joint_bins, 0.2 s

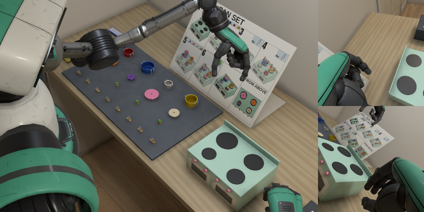R joints 23 22 -1 83 84 -74 -70, 538 -172 137, 21 46 -86, 36 79 50, 12, tips 15 33 124, 21 60 125, 4 61 125, -12 61 122, -28 63 109. L joints 55 26 -20 75 61 -90 3, 591 183 252, -28 -30 -91, -90 40 15, 44, tips 15 -7 124, 15 -88 125, 6 -44 75, -10 -40 66, -21 -39 59. Torso joints 292. Base. Camera 99 -584 1029, 24 66 -71, 94 -34 0

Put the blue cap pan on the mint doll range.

128 128 128 128 128 128 128 32 128 128 128 128 128 128 128 128 128 128 128 128 128 128 128 94 146 158 123 137 142 82 118 128 128 128 128 128 128 128 128 128 128 128 128 128 128 128 128 128 128 128
